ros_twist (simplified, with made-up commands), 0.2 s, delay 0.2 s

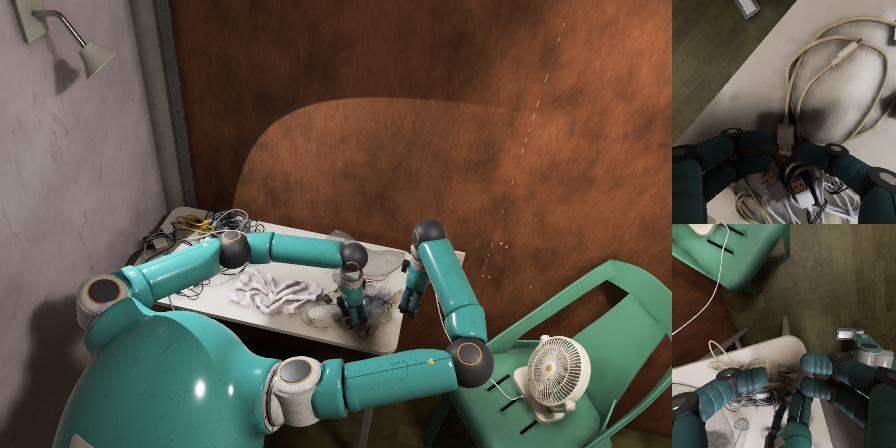R 502 -348 171, 0 0 -100, -100 5 0, 27, tips 0 -22 129, 12 21 131, -12 21 131. L 513 -178 17, 1 0 -100, 60 80 0, 22, tips 0 20 130, 12 -19 131, -12 -19 130. Camera -448 -496 1249, 70 27 -66, 41 -91 6

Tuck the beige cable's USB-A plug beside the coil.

right_twist: {linear: {x: 0.000, y: 0.000, z: 0.000}, angular: {x: 0.00, y: 0.00, z: 0.00}}
right_gripper: {position: 0.027}
right_thumb: {thumb_x: 0.000, thumb_y: 0.000, thumb_z: 0.000}
right_index: {index_x: 0.000, index_y: 0.000, index_z: 0.000}
right_middle: {middle_x: 0.000, middle_y: 0.000, middle_z: 0.000}
left_twist: {linear: {x: 0.001, y: -0.002, z: -0.004}, angular: {x: 0.00, y: 0.00, z: 0.00}}
left_gripper: {position: 0.022}
left_thumb: {thumb_x: 0.000, thumb_y: 0.000, thumb_z: 0.000}
left_index: {index_x: 0.000, index_y: 0.000, index_z: 0.000}
left_middle: {middle_x: 0.000, middle_y: 0.000, middle_z: 0.000}
